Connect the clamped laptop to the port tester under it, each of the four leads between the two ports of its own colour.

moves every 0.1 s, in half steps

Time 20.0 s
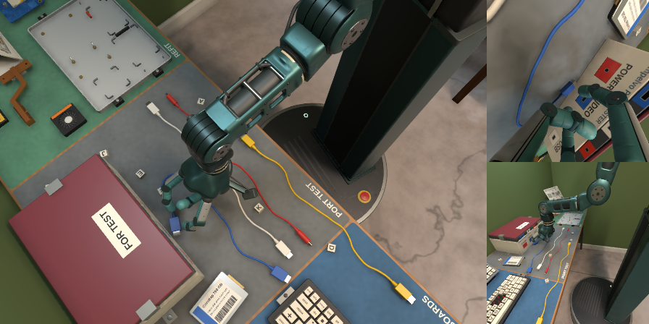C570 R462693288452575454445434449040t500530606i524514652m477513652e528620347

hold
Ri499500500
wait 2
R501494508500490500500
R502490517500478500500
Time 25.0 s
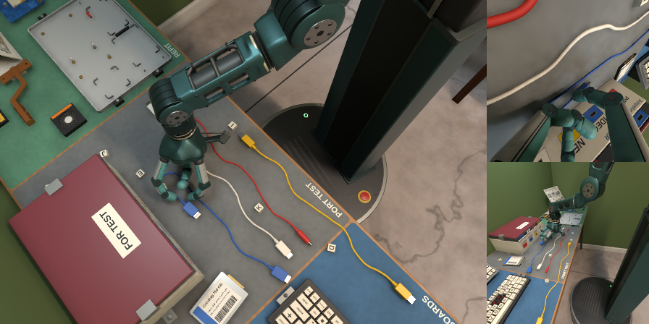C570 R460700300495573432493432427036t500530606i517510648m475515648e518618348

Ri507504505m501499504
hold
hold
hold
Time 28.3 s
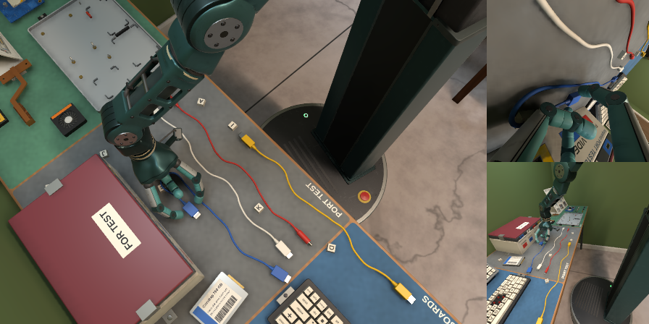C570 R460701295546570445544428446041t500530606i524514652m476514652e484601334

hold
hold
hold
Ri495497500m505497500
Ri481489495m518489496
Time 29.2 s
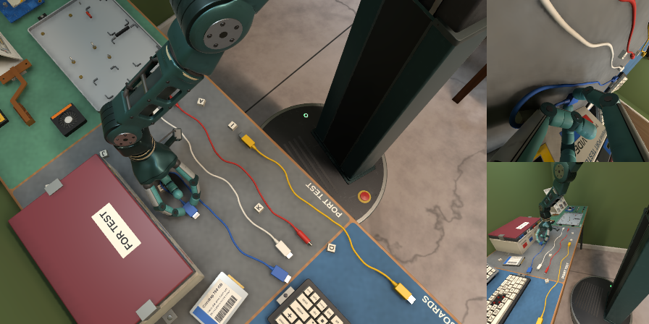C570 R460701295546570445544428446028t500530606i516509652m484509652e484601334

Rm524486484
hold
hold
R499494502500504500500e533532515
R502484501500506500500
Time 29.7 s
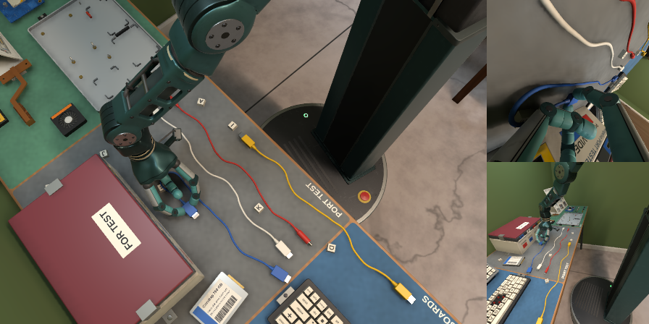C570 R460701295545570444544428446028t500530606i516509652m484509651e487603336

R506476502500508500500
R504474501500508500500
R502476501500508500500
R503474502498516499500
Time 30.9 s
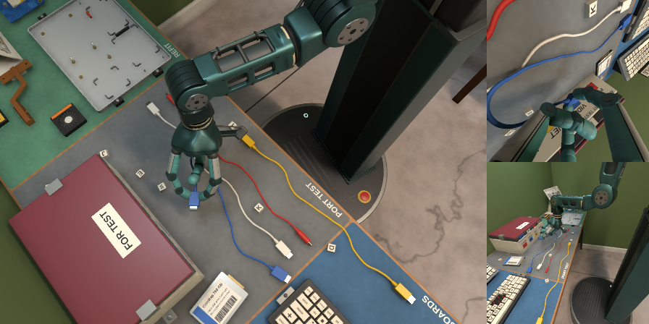C570 R468688298485570430486428432028t500530606i516509652m484509651e533624354

R511508488500570500500
R505510481499570502500
R487512470499560502500
R473516462498548499500
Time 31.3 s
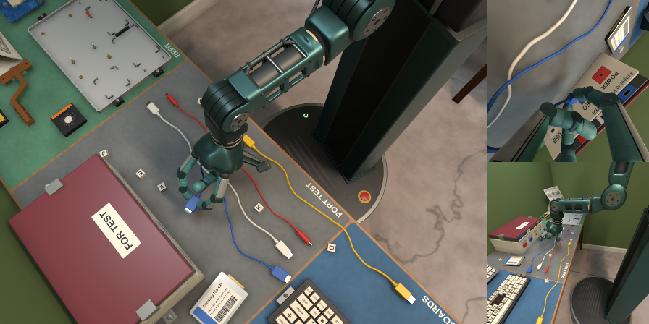C570 R468690294453569445456428446027t500530606i516509652m484509651e538624356

R465514461498532499500
R467512467500516500500
R479506481
hold
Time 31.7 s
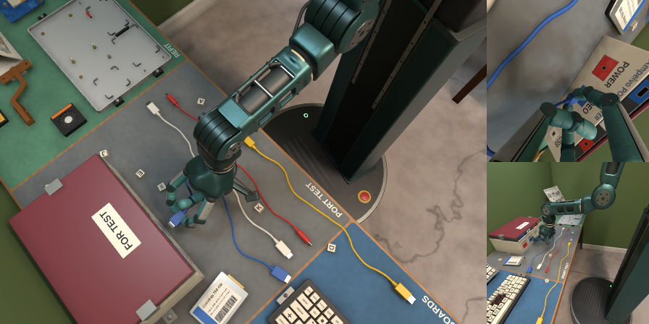C570 R461692288446569453448428454028t500530606i516509652m484509651e532624350

R500498500
hold
hold
R493500492
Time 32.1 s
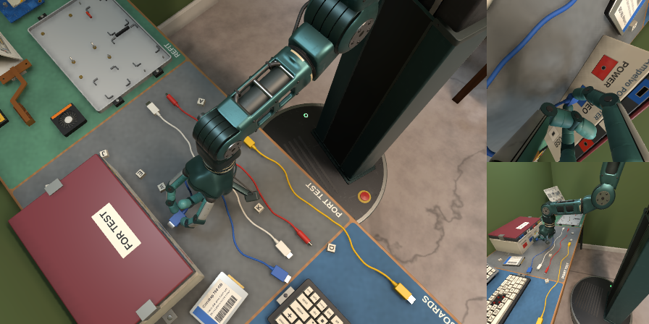C570 R461692288446569452448428454027t500530606i516509652m484509651e531624350

R488500489
R488500489
R493500492
R494498495
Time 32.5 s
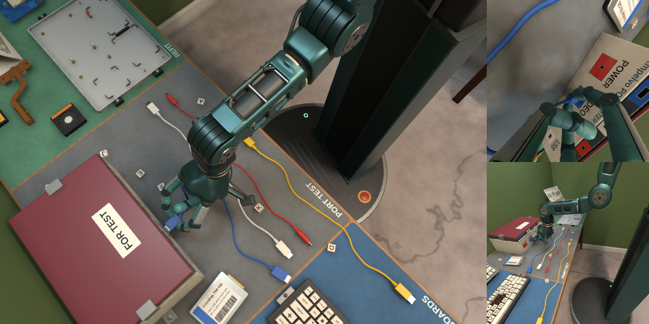C570 R460692286446569453448428454027t500530606i516509651m484509651e529623348

R493498500
R490498500
R491500498
R492500494
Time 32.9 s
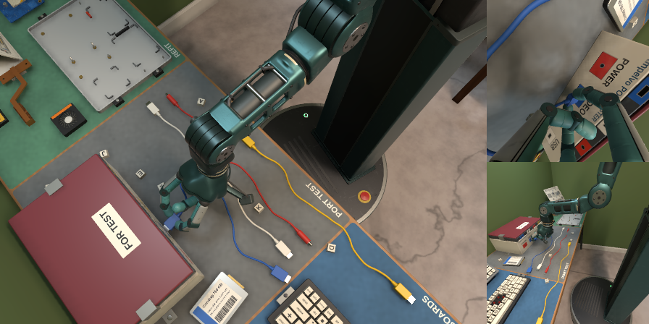C570 R459692286446570452448428454027t500530606i516509651m484509651e529623347

R493500490
R490500487
R488500486
hold
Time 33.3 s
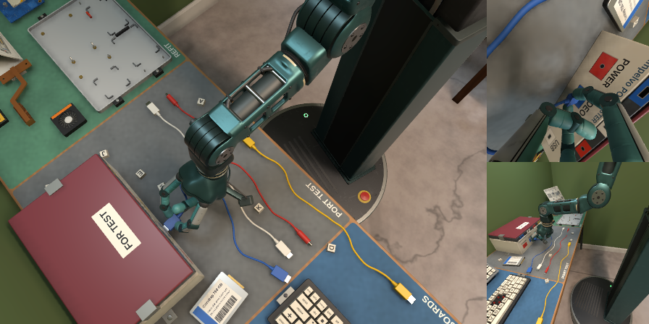C570 R459692286446570453448428454027t500530606i516509651m485509651e528623347

hold
hold
R485500483
R482500481
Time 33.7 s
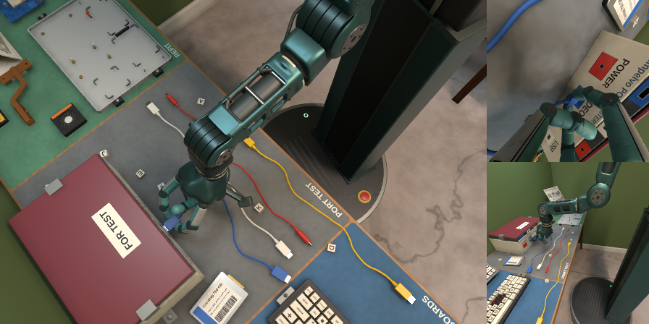C570 R458692285446570453448428454027t500530606i515509651m485509651e528623346

R483500482
R487500487
hold
R490498493
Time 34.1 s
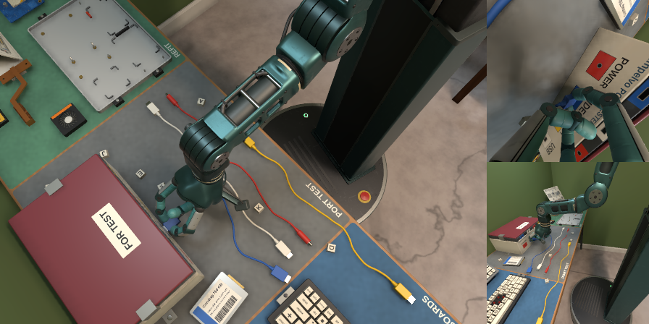C570 R457692283446570453448428454027t500530606i515509651m484509651e526623345

R490500493
hold
hold
hold
hold
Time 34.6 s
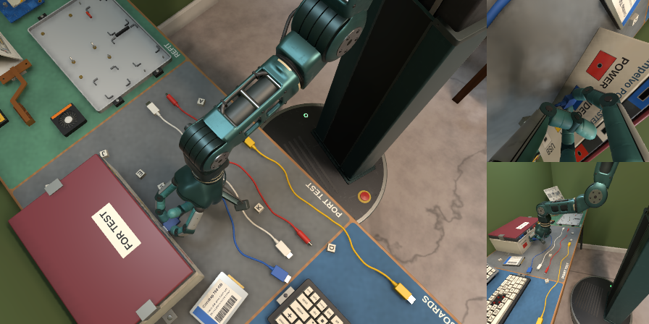C570 R457692283446570453448428454027t500530606i515509651m484509651e526623345

hold
hold
hold
hold
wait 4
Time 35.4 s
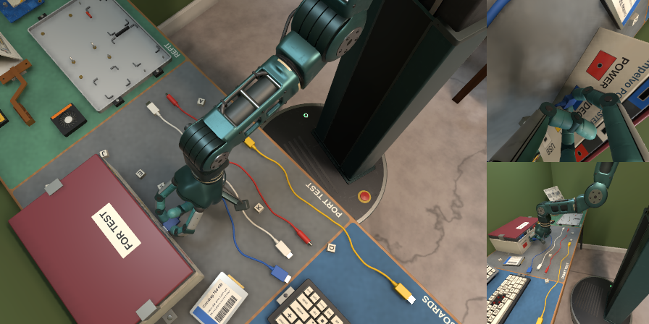C570 R457692283446570453448428454027t500530606i515509651m484509651e526622345

hold
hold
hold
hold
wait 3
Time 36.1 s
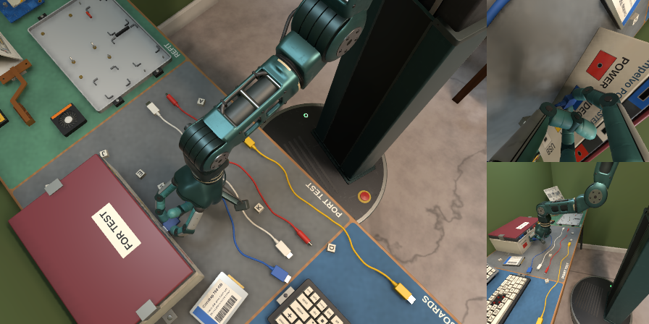C570 R457692283446570453448428454027t500530606i515509651m484509651e526622345

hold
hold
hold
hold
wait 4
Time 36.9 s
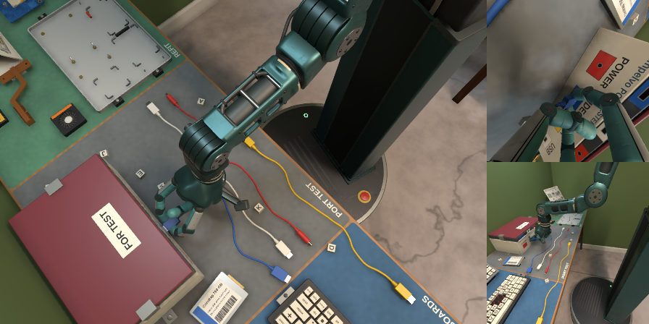C570 R457692283446570453448428454027t500530606i515509651m484509651e526622345

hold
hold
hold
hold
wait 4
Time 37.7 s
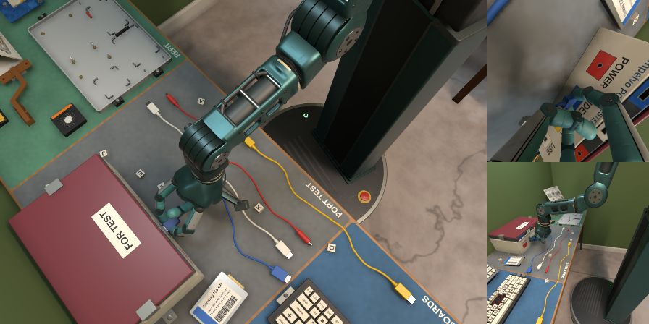C570 R457692283446570453448428454027t500530606i515509651m484509651e526622345

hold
R495502494491500508500
R496506495485500516500
R495506496486500515500
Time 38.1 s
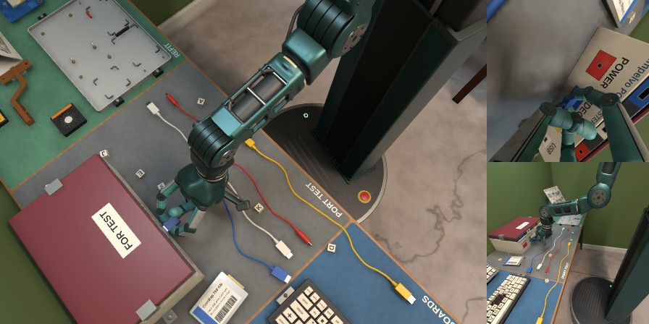C570 R457693283442563449453422458027t500530606i515509651m484509651e528623347

R495504496490500510500
R495502496
R495500496498500503500
hold
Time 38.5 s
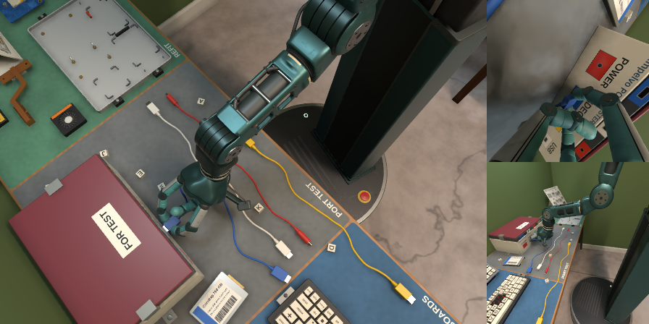C570 R457693284440559446456419461027t500530606i515509651m484509651e530623349

hold
Ri496498497m505497497
Ri503502500m496502500
Ri504503500m495503500
hold
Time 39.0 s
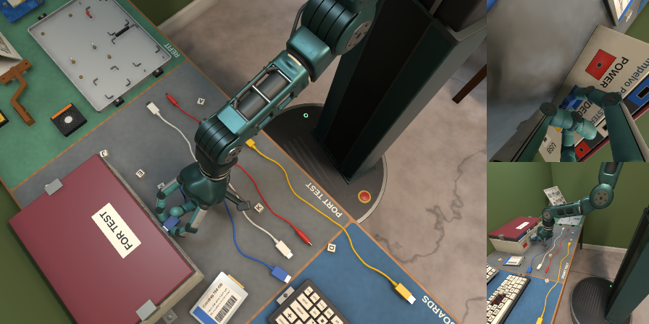C570 R456693283439559446456419461032t500530606i518510651m481511651e530623349

Ri501501500m499501500
Ri499499500m502499500
Ri498499500m503498500
Ri498499500
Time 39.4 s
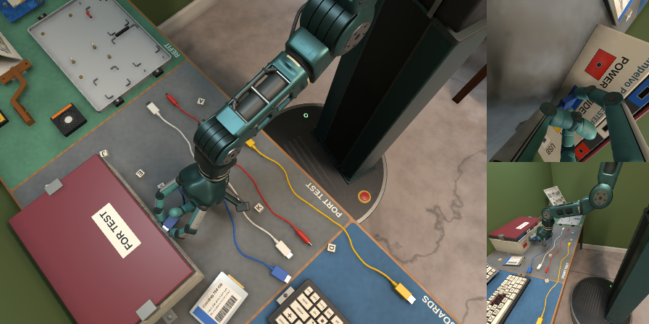C570 R456693283439559446456419461033t500530606i518511651m480511651e530623348

Rm505497500
Rm507496499
Rm508495499
Ri498499500m508495497
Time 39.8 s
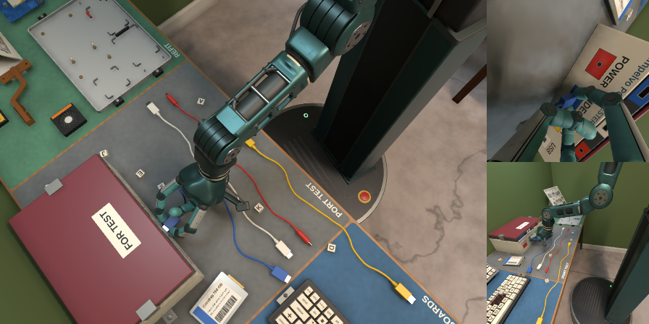C570 R456693283439559446456419461030t500530606i518510651m483510652e530623348

hold
Ri502501500m499501498
Ri504503499m493504499
Ri506503498m487508500
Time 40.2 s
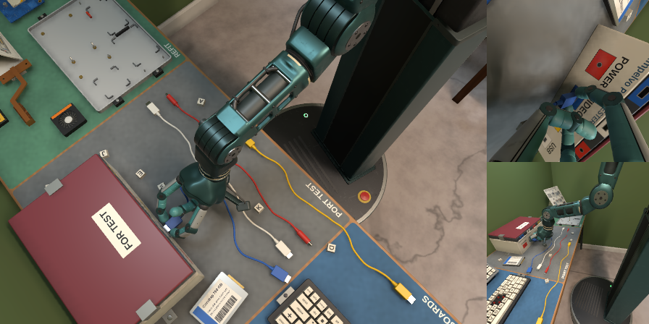C570 R456693283439559446456419461032t500530606i520512652m483510651e530623349

Rm488507502
Ri501501501m497502502
R500500500i499499502m503498501
Rm507496501
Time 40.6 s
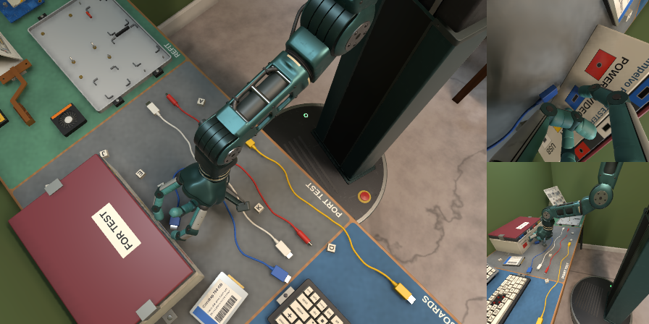C570 R456693283439559446456419461041t500530606i524514652m475514652e530623348

Ri498499501m507496501
Rm503499500
Rm499500499
Ri499499500
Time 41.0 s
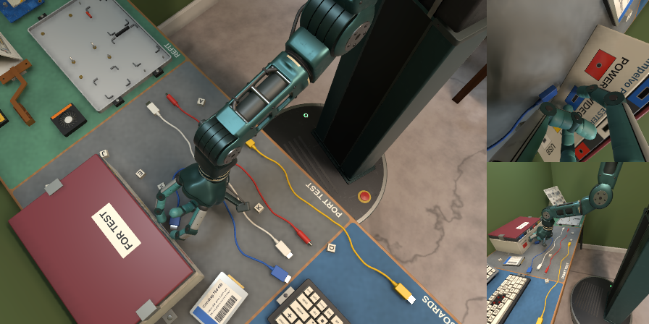C570 R456693283439559446456419461035t500530606i522513652m480511653e530623348

Rm498501500
hold
R500500500504498495500i501500500
R501498506519484482500
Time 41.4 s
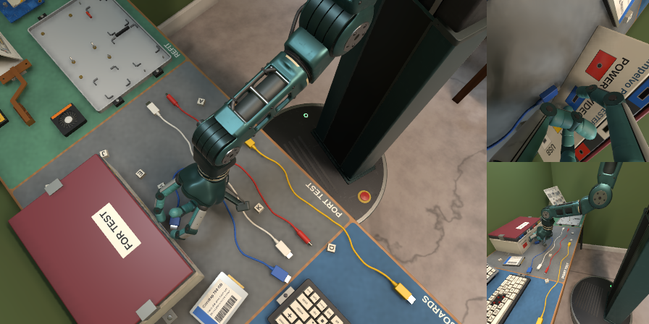C570 R456693283442562447454421458036t500530606i521512652m479512653e530623348

R503494512529472472500
R510494520521480479500
R516498525509492492500
R519500525
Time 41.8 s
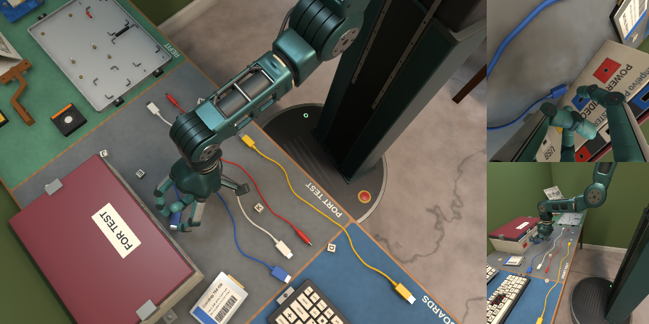C570 R459693287457574449452433443037t500530606i522513652m479512653e526623346

R515498519
hold
hold
R498500499
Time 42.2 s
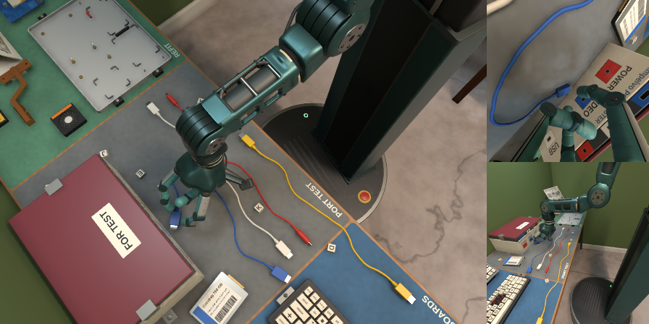C570 R461693289457574449452433443037t500530606i522513652m479512653e528623348

hold
Ri489493500m511494500
R502500501i476486488m524486487
Ri474485484m526485484
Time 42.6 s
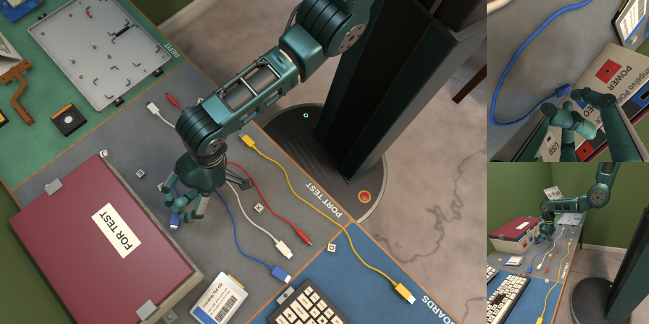C570 R461693289457574449452433443014t500530606i507504648m493504647e528623348

Ri476486481m524486481
Ri480488481m520489481
Ri480488481
Rm519489481
Ri480488481m519489481
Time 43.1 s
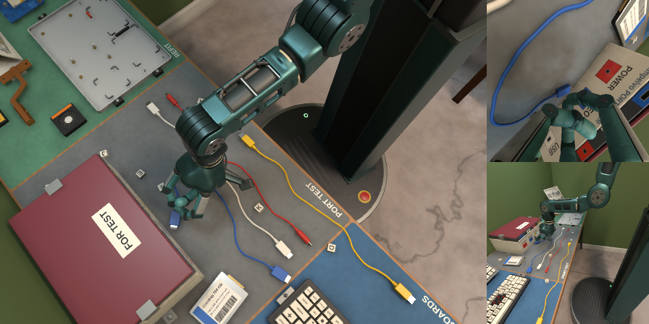C570 R461693289457574449452433443011t500530606i505503645m495503644e528623348

Ri480488480m520489480
hold
Ri480488480m520489480
hold
Ri479488480m520489480
Ri501500504m500500504
Ri518511509m481511510
hold
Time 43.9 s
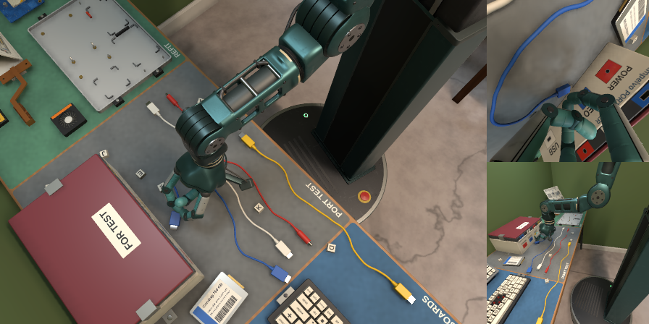C570 R461693289457574449452433443017t500530606i509505648m492505647e528623348

hold
hold
hold
hold
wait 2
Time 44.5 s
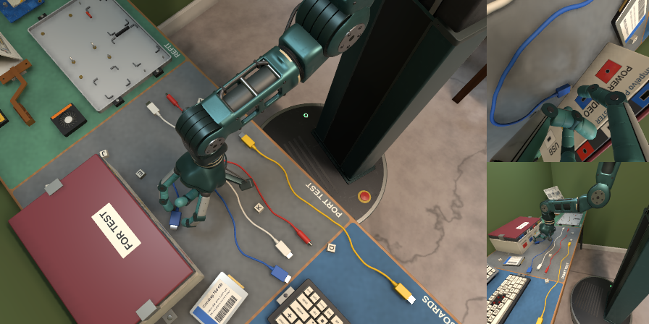C570 R461693289457574449452433443039t500530606i523513652m477513653e528623348

hold
R502496501
R508480509499498502500
R517464521496494502500
R520460533495484504500
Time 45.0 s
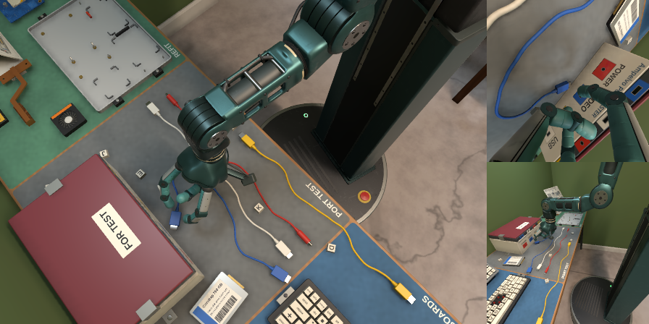C570 R462689291457573448453432443039t500530606i523513652m477513653e531624351

R517466541495472504500
R499486537495456504500
R482506527496444502500
R464520511497442500500
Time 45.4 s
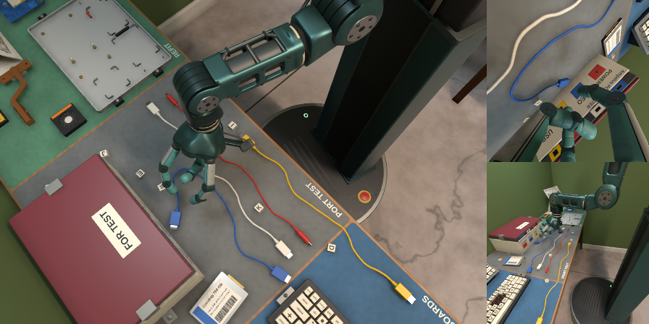C570 R463685298473570434473429435039t500530606i523513652m477513653e533624353

R457526497497450500500
R466530495499468502500
R482528497500484500500
R496518499
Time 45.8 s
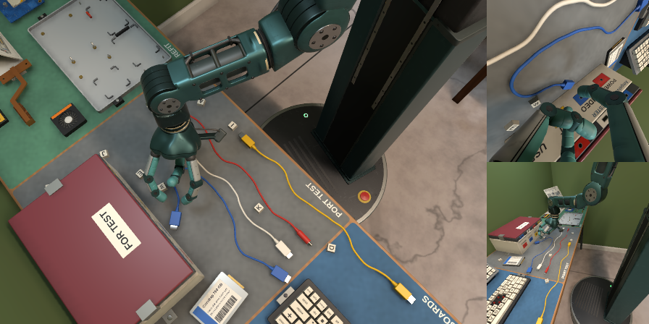C570 R457691298491569428491428431039t500530606i523513652m477513653e520622349

hold
R502500501502500501500
hold
R500502497
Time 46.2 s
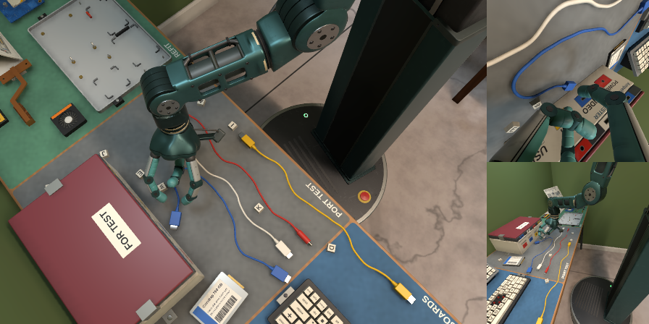C570 R457692298491570429492428431039t500530606i523513652m477513653e520622349

R498514486500502500500
R499526479
R499532482
R499534492
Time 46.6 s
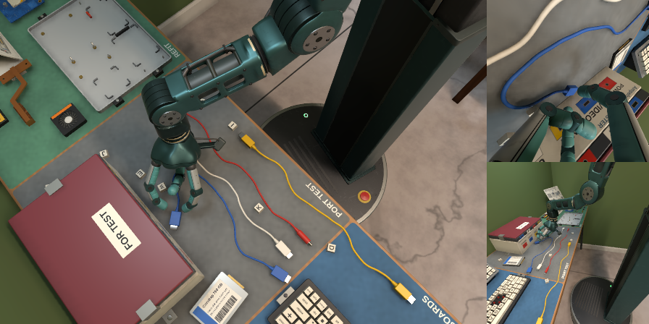C570 R456697295491570429491428431039t500530606i523513652m477513653e517621347

R498528496
R500518500
R500508500
R500502500
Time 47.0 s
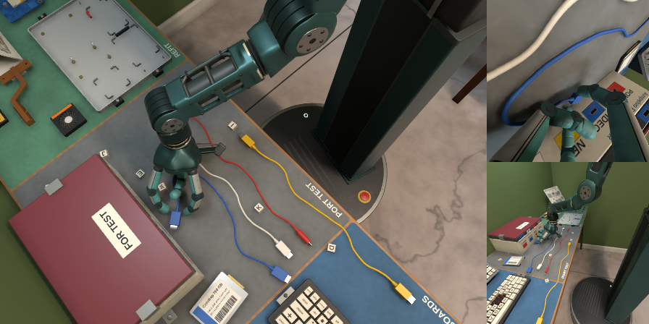C570 R456701294491570429491428431039t500530606i523513652m477513653e515620346

hold
hold
Ri484491499m516491499
Ri480489494m520488494
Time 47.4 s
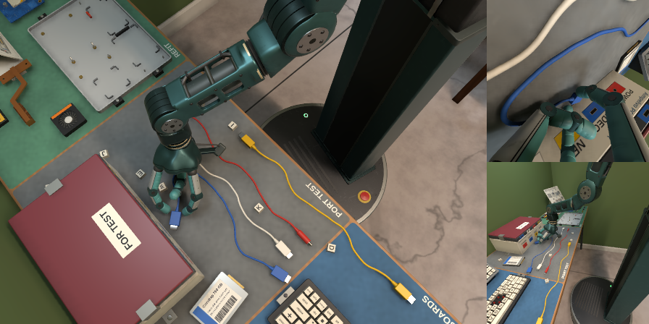C570 R456701294491570429491428431030t500530606i517510653m483510653e515620346

Ri479488492m521488492
Ri477487487m523486486
Ri476486484m525486483
hold
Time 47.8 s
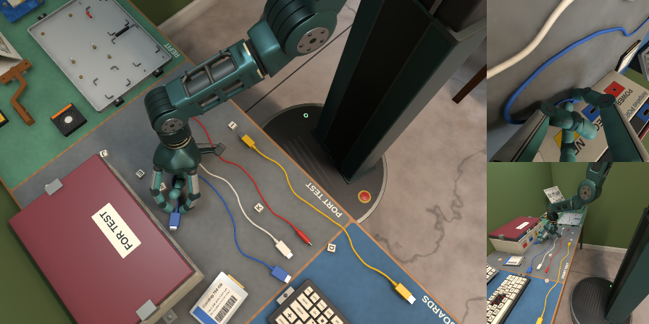C570 R456701294491569429491428431025t500530606i513508653m485509653e515620346

hold
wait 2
R510488500500514500500
R519476502500528500500
R527470501502540501500
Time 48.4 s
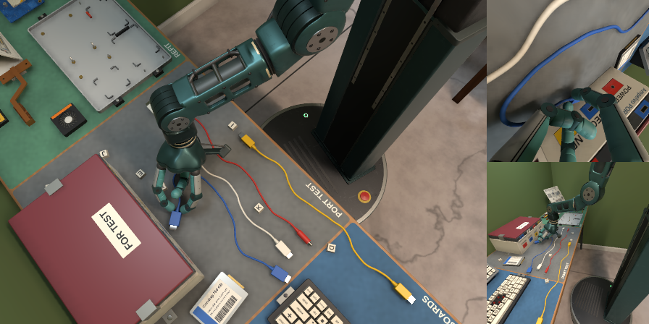C570 R458698294484570430484428432025t500530606i513508653m485509653e521622348

R530472497500548500500
R528478493500550500500
R526484489499550502500
R521488486499550502500
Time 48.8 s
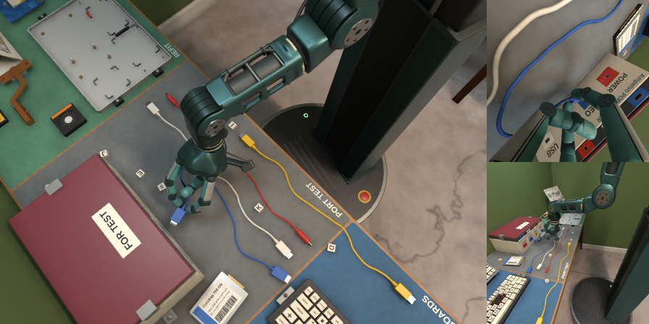C570 R463693293460570441462428442025t500530606i513508653m485509653e533624352

R517490485498550499500
R508494483498538499500
R502498484500526500500
R497500490500514500500
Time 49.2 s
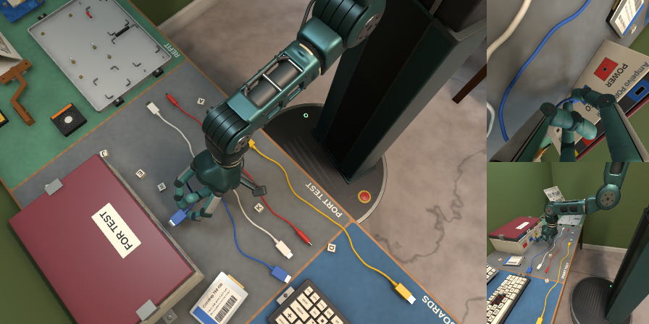C570 R465692291446569453448428454025t500530606i513508653m485509653e535624352

hold
hold
hold
R496500495
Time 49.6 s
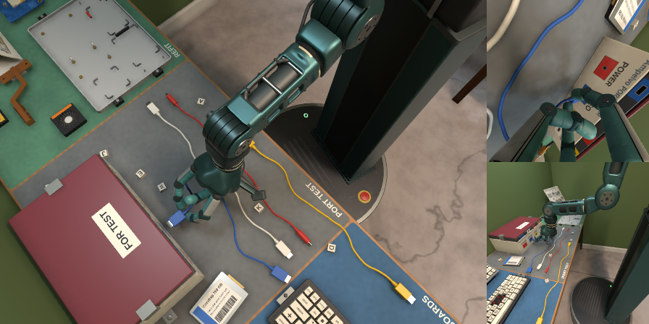C570 R465692290444570455446428456025t500530606i513508653m485509653e534624352

R493500490
R491500488
R493500492
R495500496
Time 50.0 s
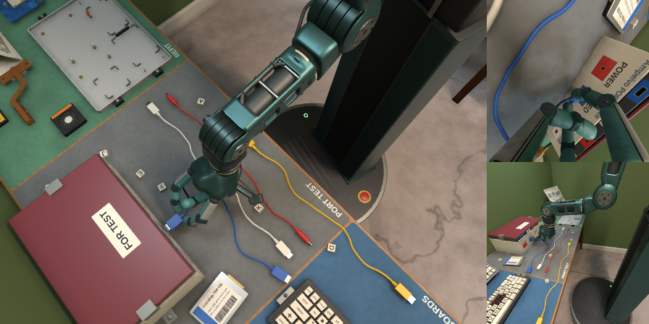C570 R463692288444570455446428456025t500530606i513508653m485509653e533624350

R496500502
hold
R496500502
hold
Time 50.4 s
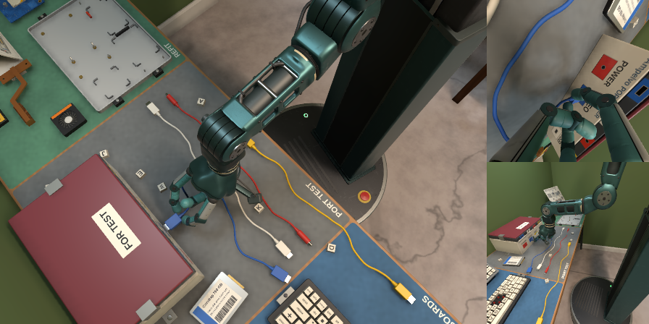C570 R463692288444570455446428456025t500530606i513508653m485509653e532624350

R500500497
R498500496
R496500495
hold
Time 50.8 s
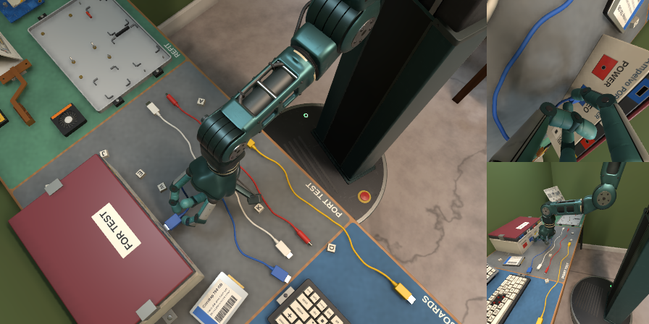C570 R463692288444570455446428456025t500530606i513508653m485509653e532624350

hold
R492498494
R490498493
R489498492
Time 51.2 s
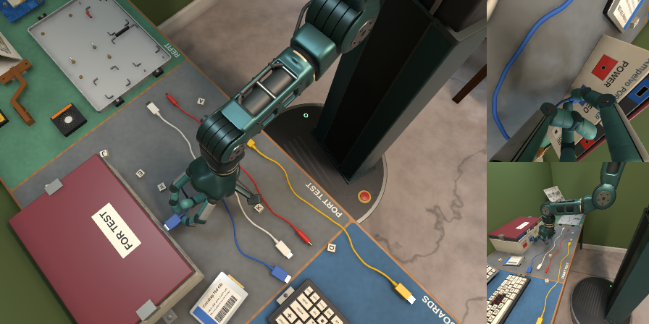C570 R462692288444570455446428456025t500530606i513508652m485509653e532624350

R487498490
hold
hold
hold
